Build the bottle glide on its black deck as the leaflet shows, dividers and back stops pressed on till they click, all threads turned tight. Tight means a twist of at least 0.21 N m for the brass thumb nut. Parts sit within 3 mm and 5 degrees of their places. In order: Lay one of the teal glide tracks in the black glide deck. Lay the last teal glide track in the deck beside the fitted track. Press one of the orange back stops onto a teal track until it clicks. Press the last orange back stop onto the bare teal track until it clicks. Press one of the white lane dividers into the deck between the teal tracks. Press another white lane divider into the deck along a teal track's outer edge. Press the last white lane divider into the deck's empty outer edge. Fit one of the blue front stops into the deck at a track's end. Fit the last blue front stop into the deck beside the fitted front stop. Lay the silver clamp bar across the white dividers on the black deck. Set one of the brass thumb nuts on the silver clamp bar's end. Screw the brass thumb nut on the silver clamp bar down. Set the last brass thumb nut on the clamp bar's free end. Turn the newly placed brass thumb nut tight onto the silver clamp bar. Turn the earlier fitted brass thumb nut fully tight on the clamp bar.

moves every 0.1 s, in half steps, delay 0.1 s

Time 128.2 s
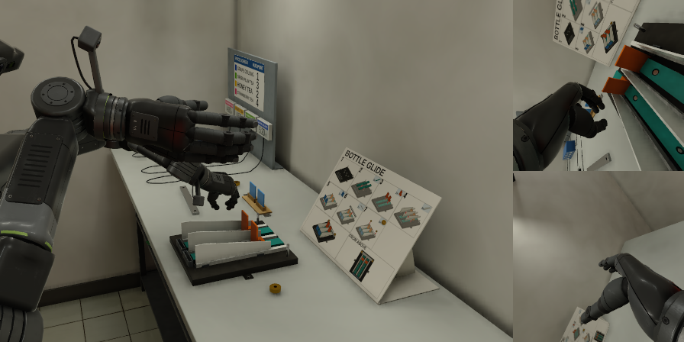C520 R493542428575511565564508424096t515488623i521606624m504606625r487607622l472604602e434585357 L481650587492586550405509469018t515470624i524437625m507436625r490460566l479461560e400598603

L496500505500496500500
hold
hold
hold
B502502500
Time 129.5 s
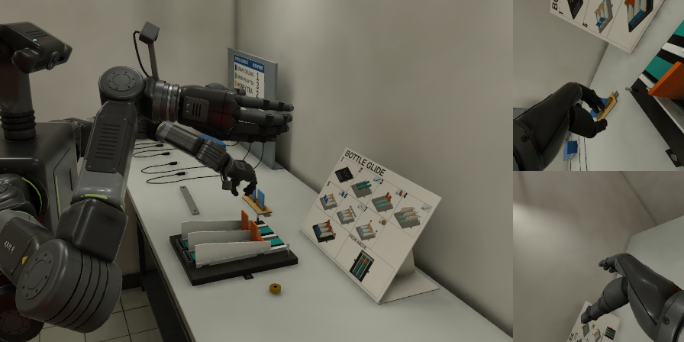C520 R509542456575511565564508424096t515488623i521606624m504606625r487607622l472604602e448585382 L497651616490586550406509466018t515470624i524437625m507436625r490460566l479461560e414598628

B534546500
B531541500
B525533500
B518523500
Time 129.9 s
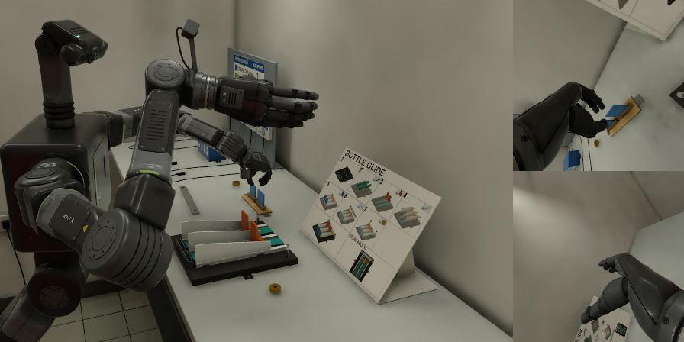C520 R521542477575511565564508424096t515488623i521606624m504606625r487607622l472604602e460585403 L508651637490586549406509466018t515470624i524437625m507436625r490460566l479461560e426598650

B509512500
hold
hold
hold
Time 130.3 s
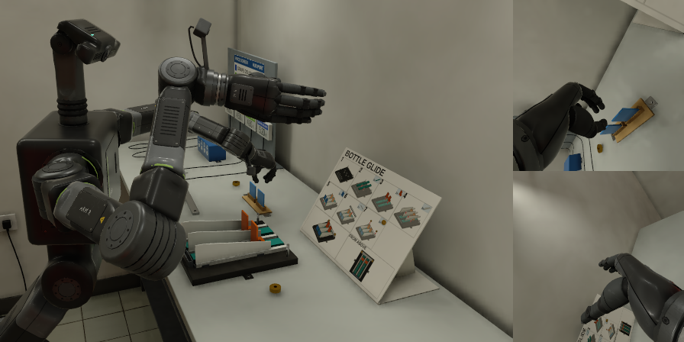C520 R523542481575511565564508424096t515488623i521606624m504606625r487607622l472604602e464586410 L511651642490586550406509466018t515470624i524437625m507436625r490460566l479461560e430598657

hold
hold
hold
hold
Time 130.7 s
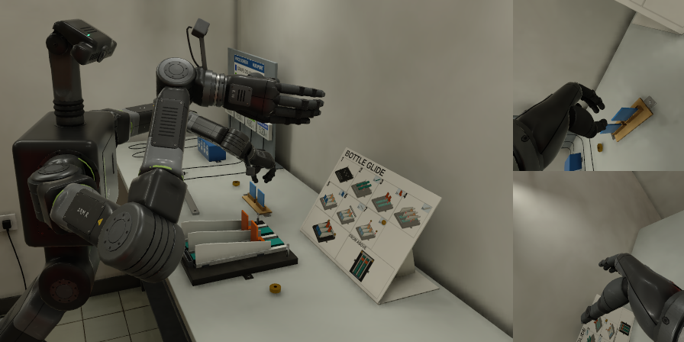C520 R523542481575511565564508424096t515488623i521606624m504606625r487607622l472604602e464585410 L511651641490586550406509466018t515470624i524437625m507436625r490460566l479461560e430598657

hold
hold
L493502515500506500500
L490508531500510500500
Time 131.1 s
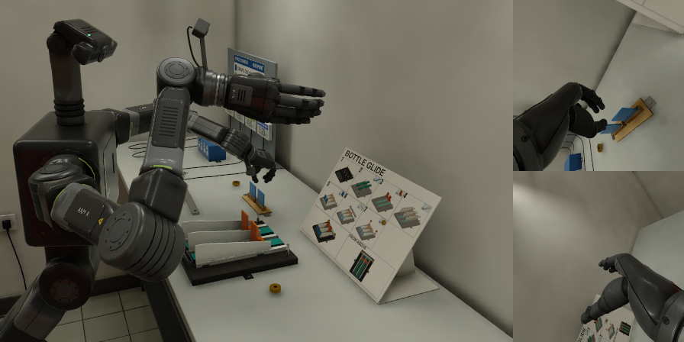C520 R523542481575511565564508424096t515488623i521606624m504606625r487607622l472604602e464585410 L511651641491586550406509466018t515470624i524437625m507436625r490460566l479461560e430598657

L490520531500510500500
L494526516
L498518506
hold
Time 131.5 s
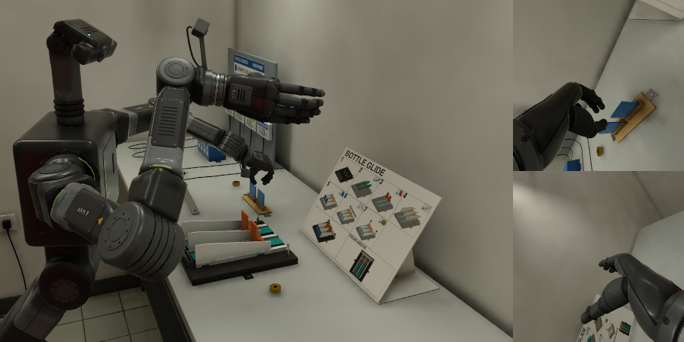C520 R523542482575511565564508424096t515488623i521606624m504606625r487607622l472604602e464585410 L509655647493586550405509472018t515470624i524437625m507436625r490460566l479461560e425599659

hold
L498498499
hold
L501492493500498500500
L507482480500492500500
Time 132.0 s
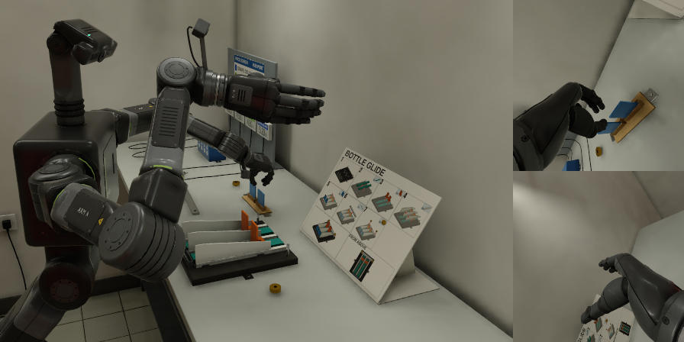C520 R523542481575511565564508424096t515488623i521606624m504606625r487607622l472604602e464585410 L509655647493586550405509471018t515470624i524437625m507436625r490460566l479461560e424599659

L511484472500490500500
L508504478
L503516487502498501500
hold
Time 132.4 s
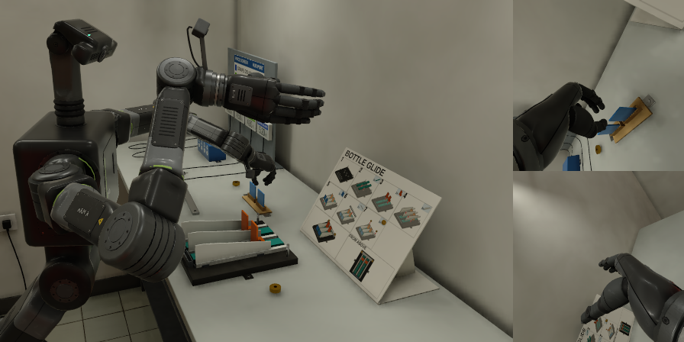C520 R523542481575511565564508424096t515488623i521606624m504606625r487607622l472604602e464585410 L511654642491586550406509467018t515470624i524437625m507436625r490460566l479461560e429600657

hold
R497498500
hold
L500500500
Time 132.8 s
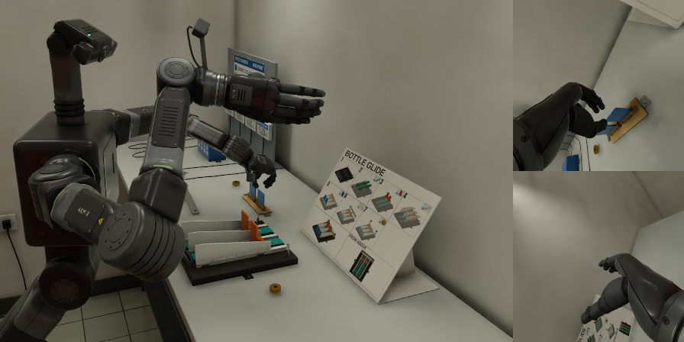C520 R523542481575511565564508424096t515488623i521606624m504606625r487607622l472604602e464585410 L511656642490586550406509467018t515470624i524437625m507436625r490460566l479461560e430601656

L499514502
L497530500
L497536500
L500532500
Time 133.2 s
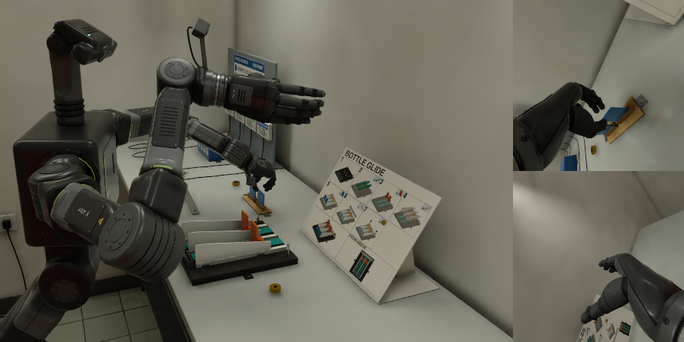C520 R523542481575511565564508424096t515488623i521606624m504606625r487607622l472604602e464585410 L511660642490586550406509467018t515470624i524437625m507436625r490460566l479461560e430602656

L498524499
L498516499t500498500i500502500m500503500
L498508499t500496500i500504500m500505500e499498502
L498504499498500499500t500496500i500505500m500505500e499496502
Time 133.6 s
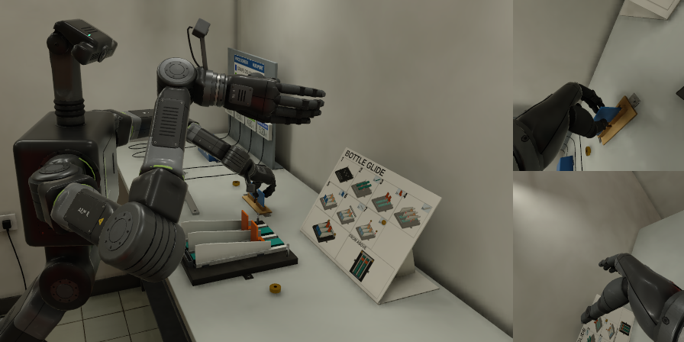C520 R523542481575511565564508424096t515488623i521606624m504606625r487607622l472604602e464585410 L511665642490586550406509467015t515468624i524438625m507439625r490460566l479461560e431604656

Lt500496500i500505500m500505500e499496502
L499498502t500496500i500505500m500505500
Lt500496500i500505500m500505500
Lt500496500i500505500m500506500
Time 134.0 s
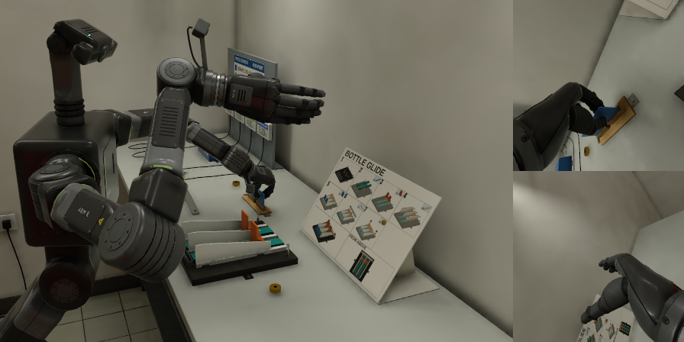C520 R523542481575511565564508424096t515488623i521606624m504606625r487607622l472604602e464585410 L511665642491586550406509467004t515463624i524444625m507445626r490460566l479461560e431603656

Lt500496500i500505500
Lt501492498i499504499m499504498
L498498499t503476489i497510495m498510493r500500497l500499498
Lt506462478i495517490m498517488l501500497
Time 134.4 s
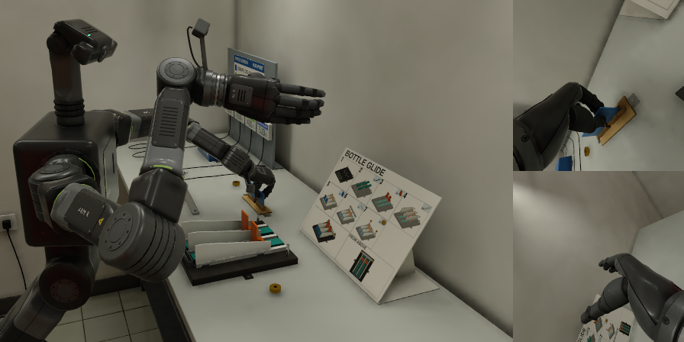C520 R523542481575511565564508424096t515488623i521606624m504606625r487607622l472604602e464585410 L511665642491586550406509467000t515462625i524447626m506447626r490460566l479461560e431603656

L498490499t506460475i495519489m499519487r500500497l501500497
L498484499t506461476i495520489m499520487r500500497l501499497
L500486500t506462477i493520490r500500497l501500497
Lr500500497l500500498
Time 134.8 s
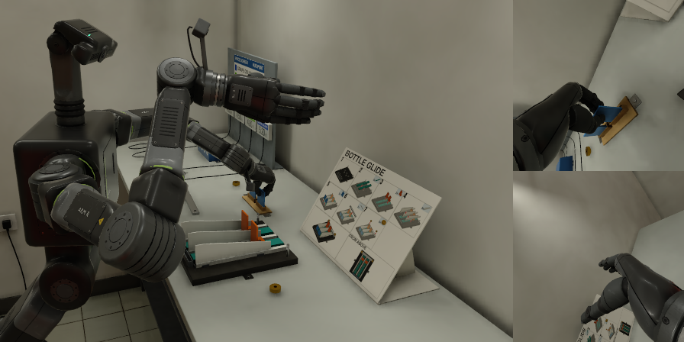C520 R523542481575511565564508424096t515488623i521606624m504606625r487607622l472604602e464585410 L511663642491586550406509467000t515459623i523447625m506447625r490460562l479460556e431603656

Lr500500497l500500498
L497498500
Lr500499497l500499498
L497488500
L498470499
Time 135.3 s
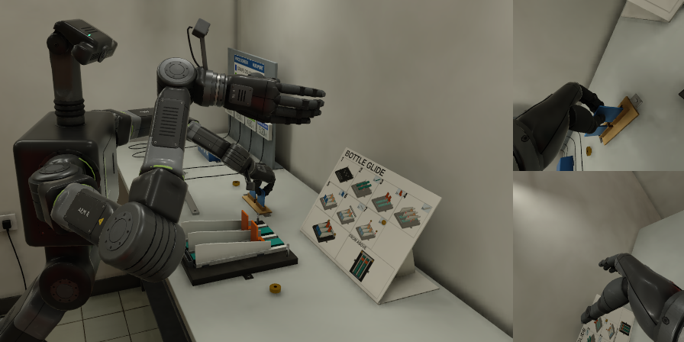C520 R523542481575511565564508424096t515488623i521606624m504606625r487607622l472604602e464585410 L511663642491586550406509467000t515460623i525447625m506447625r490460558l479460553e431603656

L498448499500508500500r499499499l500499499
L497430497500520500500
L491416492501534498500
L481412479500548500500r500498499l500499499
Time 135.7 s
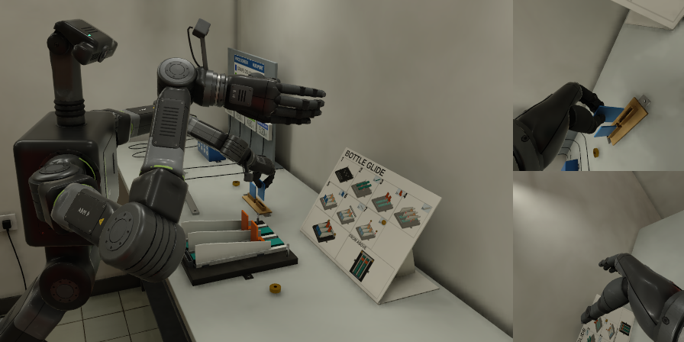C520 R524542481575511565564508424096t515488623i521606624m504606625r487607622l472604602e464585410 L511654642494586550404509473000t515460623i525447625m506447625r490458557l478459552e428600658

L473420461500558500500
L463440442500562500500
L455462430498560499500
L453476426498560499500
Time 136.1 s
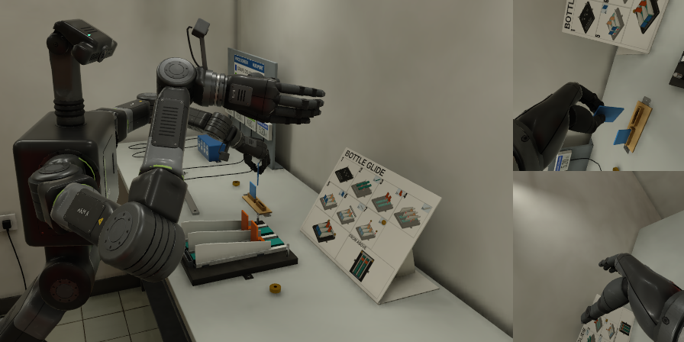C520 R523542481575511565564508424096t515488623i521606624m504606625r487607622l472604602e464585410 L507639634514586549401509511000t515460623i525447625m506447625r490457556l478458551e414595662

L456486425500562500500
L457488427499562502500
L456488428499562502500
L458488430497562500500
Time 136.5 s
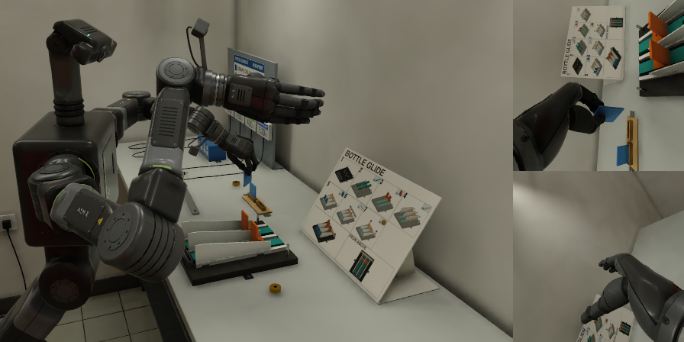C520 R523542481575511565564508424096t515488623i521606624m504606625r487607622l472604602e464585410 L498635619534586539415510552000t515460623i525447625m506447625r490457556l478458551e403594664

L461490432497562500500
L462492433499562502500
L462494433499562502500
L462496433499562502500
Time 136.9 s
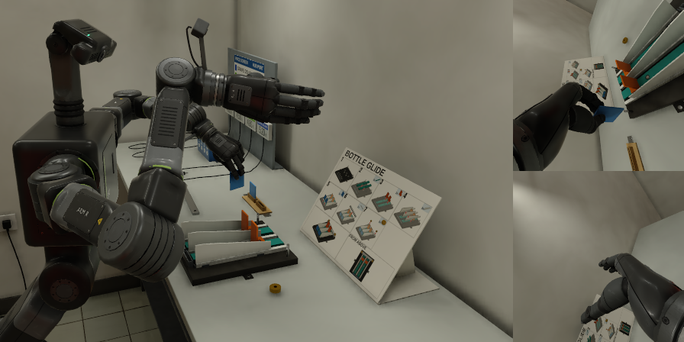C520 R523542481575511565564508424096t515488623i521606624m504606625r487607622l472604602e464585410 L490632604547586520446510584000t515460623i525447625m506447625r490457556l478458551e397593664

L462498433499562502500
L463502432499564502500e528496501
L465508433499562502500e541494498
L465510433499562502500i494521489
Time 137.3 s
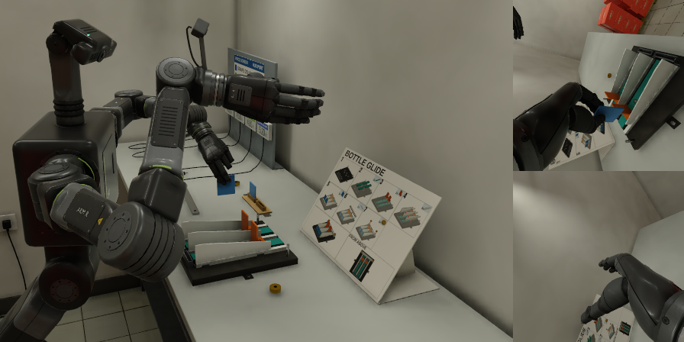C520 R523542481575511565564508424096t515488623i521606624m504606625r487607622l472604602e464585410 L483632589551586498487510599000t515460623i525447625m506447625r490457556l478458551e399593664

L463510432499562502500
L465510430499562502500
L465512430500562503500
L463512426502564501500
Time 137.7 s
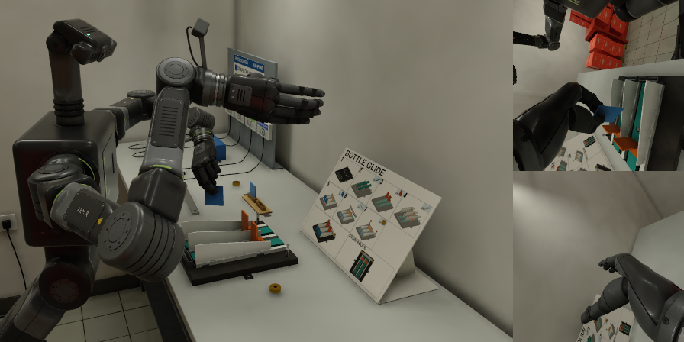C520 R523542481575511565564508424096t515488623i521606624m504606625r487607622l472604602e464585410 L475634574545586476530511595000t515459623i523447625m506447625r490457556l478458551e410593663

L463512426500562500500
L463512423499562502500e599508461
L463522426499560502500
L466538432500558500500
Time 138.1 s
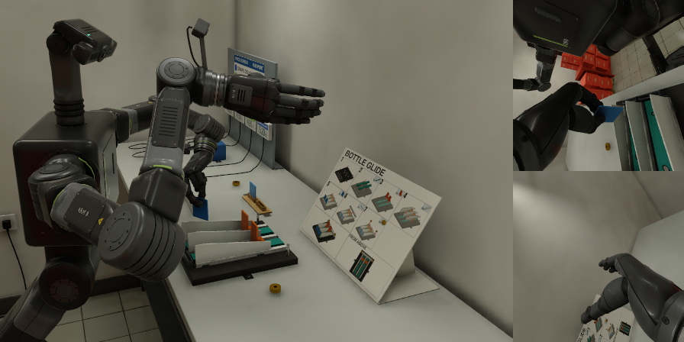C520 R523542481575511565564508424096t515488623i521606624m504606625r487607622l472604602e464585410 L467637558529586459569511572000t515459623i523447625m506447625r490457556l478458551e430596657

L473554445500554500500
L485560466500546500500
L493558484500532500500e540532463
L497548495500518500500e521520478
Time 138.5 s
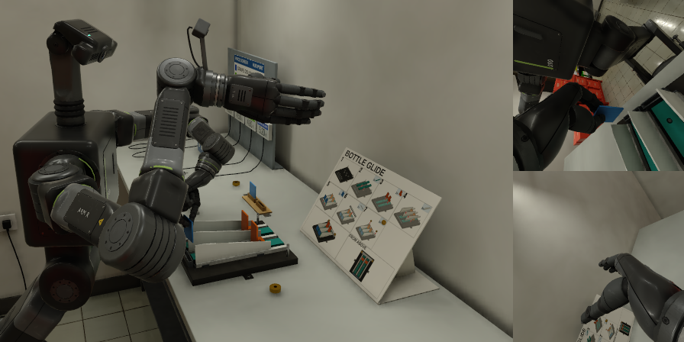C520 R523542481575511565564508424096t515488623i521606624m504606625r487607622l472604602e464585410 L461647546511587451591511540000t515459623i523447625m506447625r490457556l478458551e447602646

L497532500500508500500
L497514503t505463478m498520488
hold
hold
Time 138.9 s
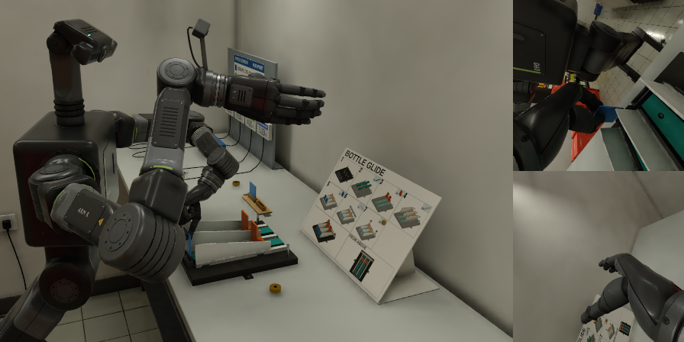C520 R523543481575511565564508424096t515488623i521606624m504606625r487607622l472604602e464585410 L460654545507586450594511532000t515459623i523447625m506447625r490457556l478458551e450605643

hold
L499500502
L499504502503502500500
L499508502
L499510502503504500500
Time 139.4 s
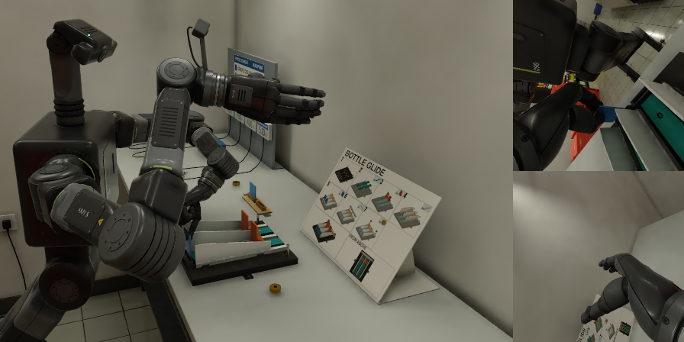C520 R523542481575511565564508424096t515488623i521606624m504606625r487607622l472604602e464585410 L460655546507587451594511532000t515459623i523447625m506447625r490457556l478458551e450605643

L499510502
L499510502
L499508502
L497508500
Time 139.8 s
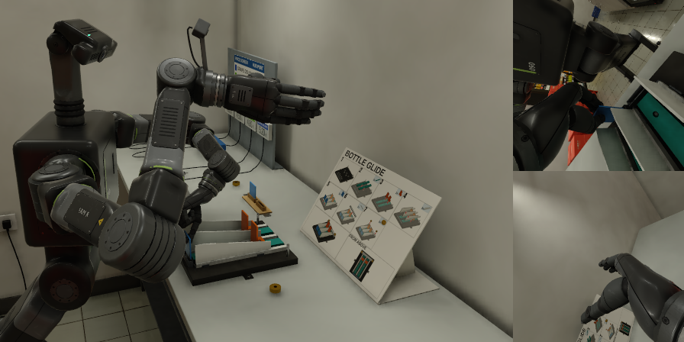C520 R523542481575511565564508424096t515488623i521606624m504606625r487607622l472604602e464585410 L460657546506588452595511531000t515459623i523447625m506447625r490457556l478458551e451606642

L497510500
L499510502
L500510503
L499508502
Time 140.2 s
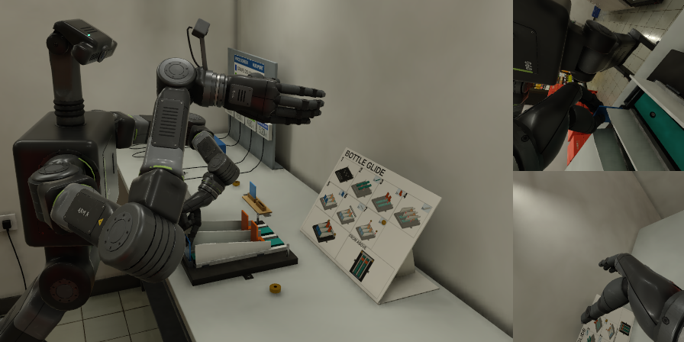C520 R523542481575511565564508424096t515488623i521606624m504606625r487607622l472604602e464585410 L460659546506587452595511531000t515459623i523447625m506447625r490457556l478458551e450608642

L499510502
L499510502
L499508502
L499502502
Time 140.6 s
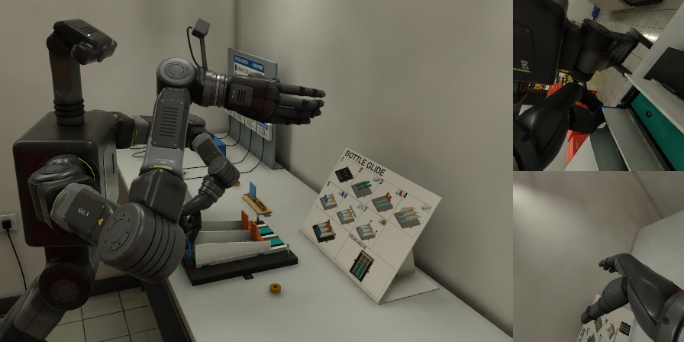C520 R523542481575511565564508424096t515488623i521606624m504606625r487607622l472604602e464585410 L460662546506587452595511531000t515459623i523447625m506447625r490457556l478458551e450609641

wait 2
Lt502480491i498511495m499511494
Lt499500500i500501500m500501500
Lt500501500i500499500m500499500
Lt500501500i500498500m501498500
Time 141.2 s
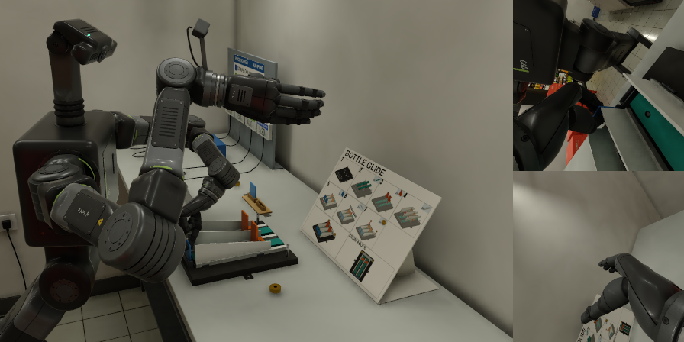C520 R523542481575511565564508424096t515488623i521606624m504606625r487607622l472604602e464585410 L460662546506587452595511531000t514461624i523447625m505447625r490457556l478458551e450609641

Lt500501500i500498500m500498500
Lt500502500i500497500m500498500
Lt501508500i500492500m500491500r500502503l500502503
Li500493500m500492500r500501503l500501503
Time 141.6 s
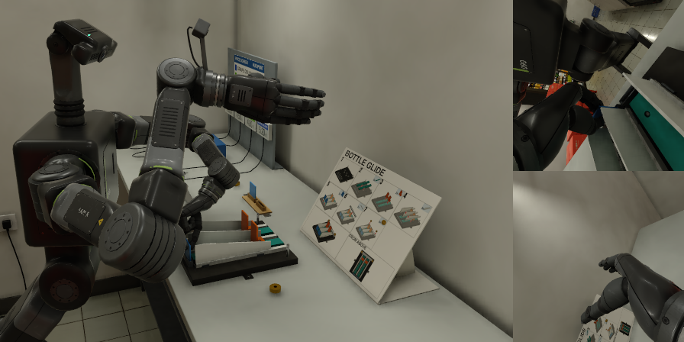C520 R523542481575511565564508424096t515488623i521606624m504606625r487607622l472604602e464585410 L460662546506588452595511531005t514463624i523443625m506444625r490457556l478458551e450609641

Lt501505501r500502507l501502506
Lr500500504l501500504
Lr500501502l500500503
Lr500500502l500500502
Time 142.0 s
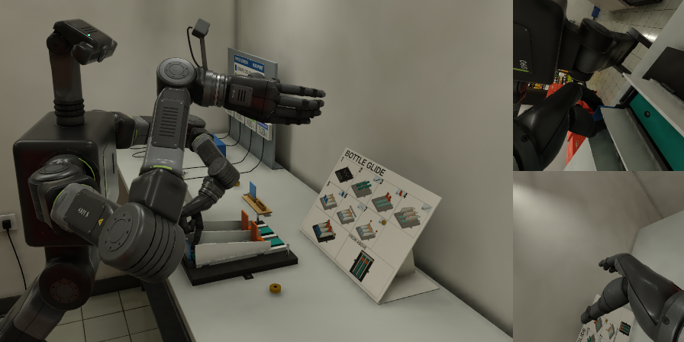C520 R523542481575511565564508424096t515488623i521606624m504606625r487607622l472604602e464585410 L460662546506588452595511531018t515470625i523437626m506436626r490459562l478460556e450609641

L499496502
L499494502r500500502
L499484502r500500502l501500501
L499468502e503478503
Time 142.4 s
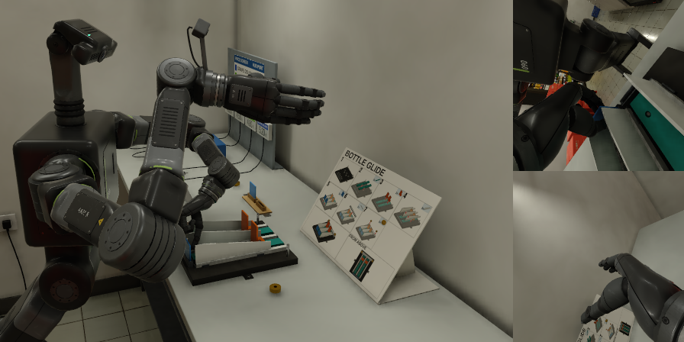C520 R523542481575511565564508424096t515488623i521606624m504606625r487607622l472604602e464585410 L460661546506588452595511531018t515470625i523437626m506436626r490459564l478460558e450609641

L499450504500492500500l500501501
L501434511500476500500r500501501l500501501
L507430529500460500500
L514434554498448499500
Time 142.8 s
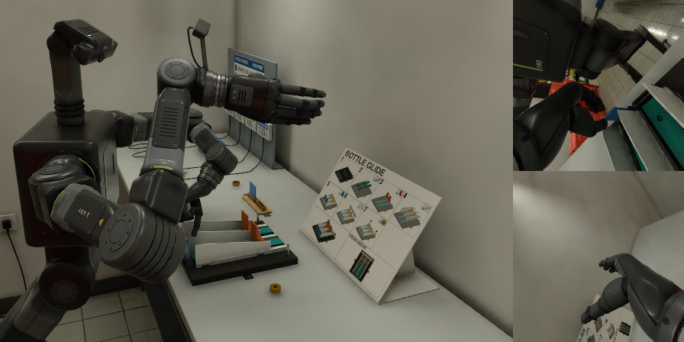C520 R524543481575511565564508424096t515488623i521606624m504606625r487607622l472604602e464585410 L461649548513588454589510545018t515470625i523437626m506436626r490460566l478461559e445602647

L520448572498440499500e395466568
L525468582500438500500e388472560
L528482584500438500500e387480549
L528488582500438500500e388488539
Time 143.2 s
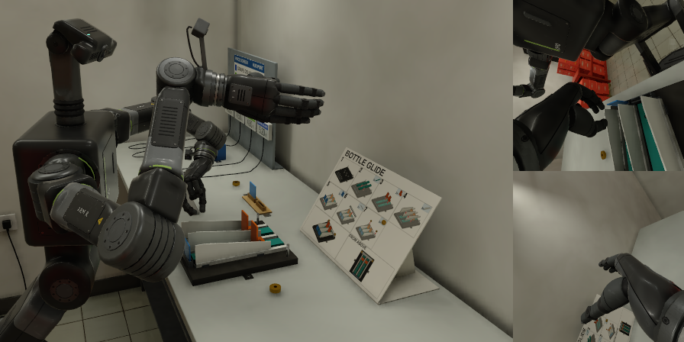C520 R523542481575511565564508424096t515488623i521606624m504606625r487607622l472604602e464585410 L466641563530587462566510575018t515470625i523437626m506436626r490460566l478461560e428597657

L527488579500440497500e394486528
L529488577501438498500
L529490574501438498500
L527488573500438500500
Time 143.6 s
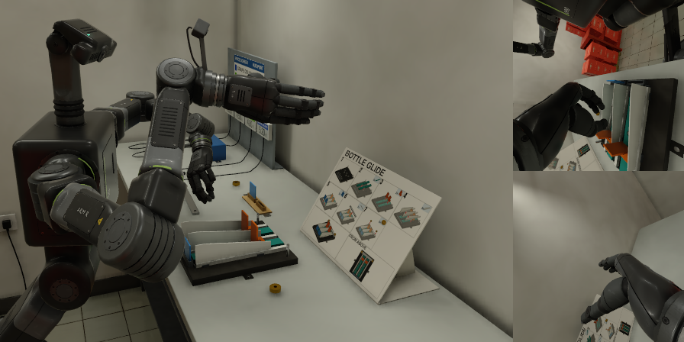C520 R523542481575511565564508424096t515488623i521606624m504606625r487607622l472604602e464586410 L473639580544587479527510596018t515470625i523437626m506436626r490460566l478461560e407594664

L528488572500438500500
L528490572501438498500
L528492569501440498500
L530496570501438498500
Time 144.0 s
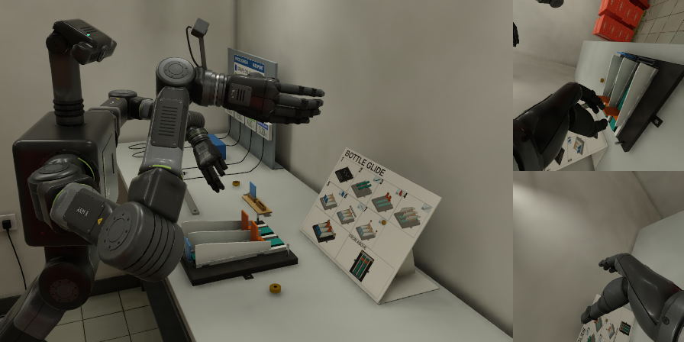C520 R523542481575511565564508424096t515488623i521606624m504606625r487607622l472604602e464585410 L479637595550587500484510598018t515470625i523437626m506436626r490460566l478461560e392593664

L531498571500438500500
L531500571500438500500
L531504571501438498500
L533506573501436498500
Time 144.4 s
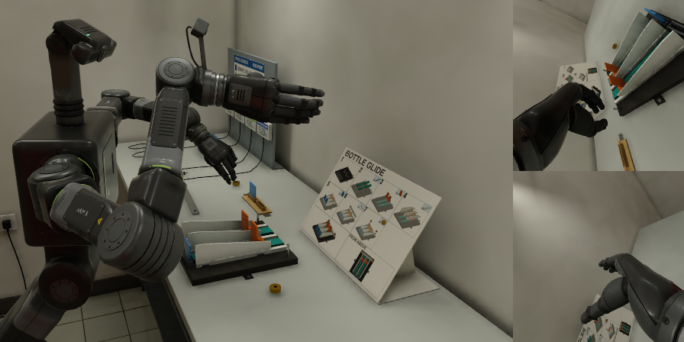C520 R523542481575511565564508424096t515488623i521606624m504606625r487607622l472604602e464585410 L485637611545587521443510582018t515470625i523437626m506436626r490460566l478461560e386593664

L534508574501436498500
L534508574500438500500
L536510575502438501500
L536510578502438501500
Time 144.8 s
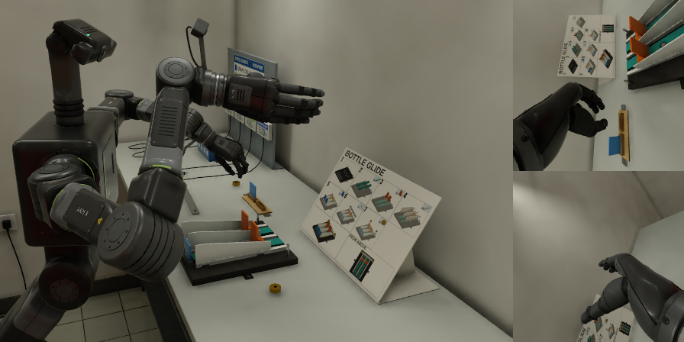C520 R523542481575511565564508424096t515488623i521606624m504606625r487607622l472604602e464585410 L492639630530587540411510544018t515470625i523437626m506436626r490460566l478461560e391593664

L537510579503438500500
L539512583503436500500
L539516583502438501500e565500498
L538522585502440501500
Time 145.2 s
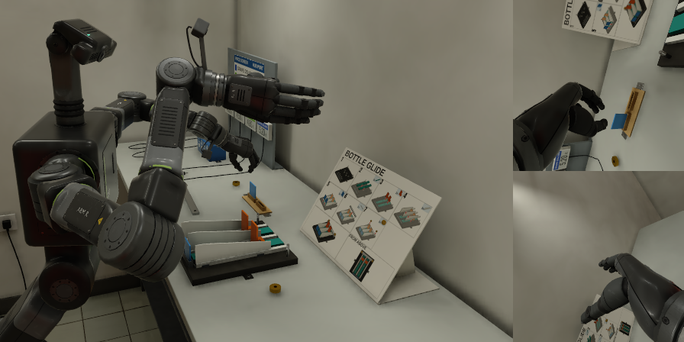C520 R523542481575511565564508424096t515488623i521606624m504606625r487607622l472604602e464585410 L498642645512586549401510507018t515470625i523437626m506436626r490460566l478461560e399595664

L533532573503446500500
L522548551502454501500
L514552530502466501500
L507546514500482500500
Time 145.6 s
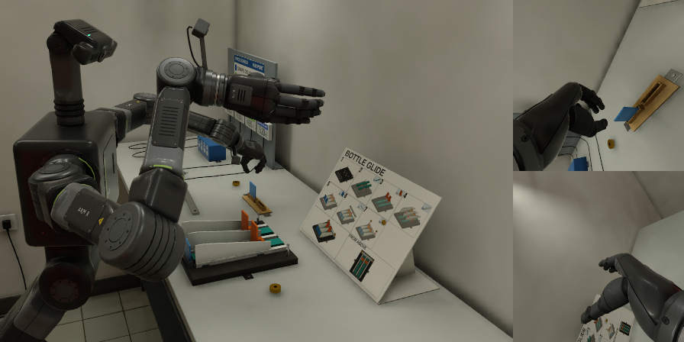C520 R523542482575511565564508424096t515488623i521606624m504606625r487607622l472604602e464585410 L503650659493586550405509471018t515470625i523437626m506436626r490460566l478461560e412596663

L502532504
L498514499
hold
hold
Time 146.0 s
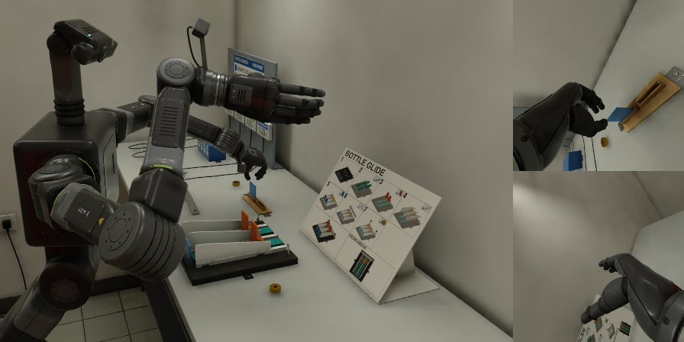C520 R523542482575511565564508424096t515488623i521606624m504606625r487607622l472604602e464585410 L504655660491586550406510467018t515470625i523437626m506436626r490460566l478461560e415598662

hold
L498516499
L500532497502500501500
L500538497
L500532500
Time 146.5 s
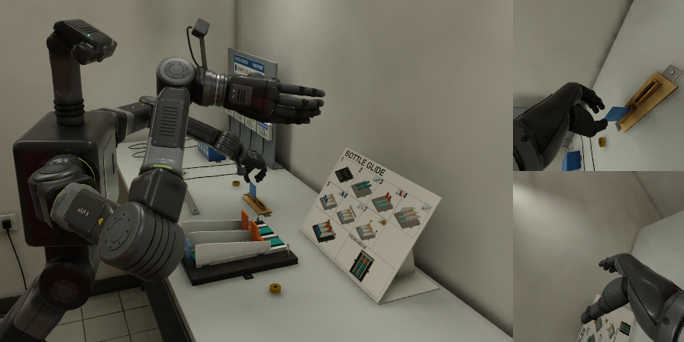C520 R523542481575511565564508424096t515488623i521606624m504606625r487607622l472604602e464585410 L504659660491586550406509467018t515470625i523437626m506436626r490460566l478461560e416599661

L498524499
L498516499t500496500i500503500m500503500
L498508499t500494500i500505500m500505500
Lt500494500i500505500m500505500
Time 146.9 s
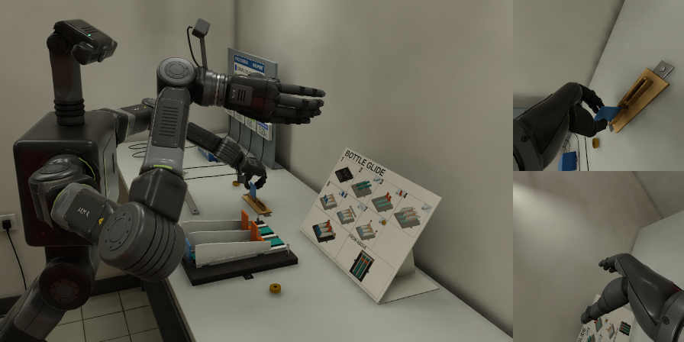C520 R523542481575511565564508424096t515488623i521606624m504606625r487607622l472604602e464585410 L504664660490586550406509467017t515469625i523437626m506437626r490460566l478461560e417601661

L500500500t500494500i500506500m500506500
Lt500494500i500506500m500506500
Lt500494500i500506500m500506500
Lt500498499i500506499m500506499
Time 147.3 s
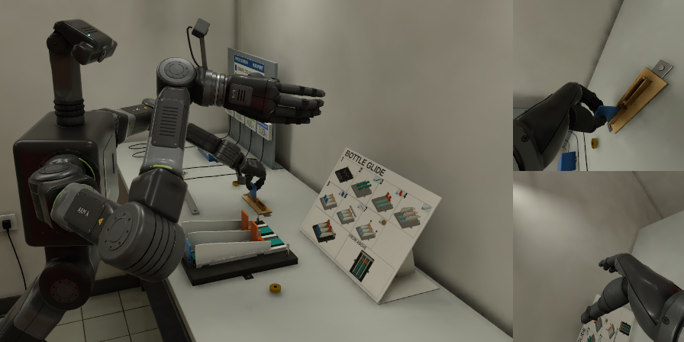C520 R523542481575511565564508424096t515488623i521606624m504606625r487607622l472604602e464585410 L504665660490586550406509467003t515462625i523444626m506444626r490460566l478461560e418601661

Lt502482493i498508497m500507496r500500499l501500499
L498498499t504466482i496514492m499514491r500500497l501500497
Lt507455472i495519489m498518487
L498496499t506457474i496520489r500500497l501500497
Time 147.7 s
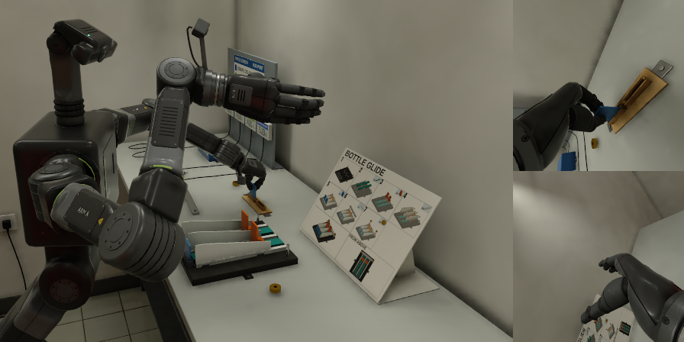C520 R523542481575511565564508424096t515488623i521606624m504606625r487607622l472604602e464585410 L504665660490586550406509467000t515460625i523447626m506447625r490460565l479461558e418601661

L500490500t506459475m498519488r500500497l501500497
L500484500
L498486499r500500497l500500498
Lm498520488r500500497l500500498
